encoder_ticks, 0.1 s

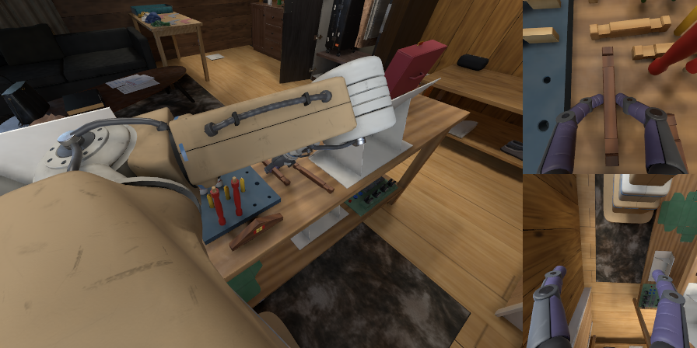R joints 148 16 -120 99 -71 50 78, 367 -178 304, 0 0 -100, 0 100 0, 126, tips 0 -74 146, 0 74 147. L joints 103 -18 134 92 18 15 10, 422 488 17, 1 50 -87, 100 -1 0, 15, tips 0 16 146, 0 -16 147. Torso joints 438. Base. Head 55 45. Camera 74 67 536, 40 58 -71, 82 -57 0
3729,2225,685,3173,1244,2621,2932,126,0,-74,146,0,74,147,3215,1845,3578,3097,2258,2218,2158,15,0,16,146,0,-16,147,438,0,0,2048,2674,2561

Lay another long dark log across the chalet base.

3729,2225,685,3173,1244,2621,2932,126,0,-74,146,0,74,147,3216,1844,3577,3098,2259,2218,2157,0,0,6,142,0,-2,141,438,0,0,2048,2674,2561
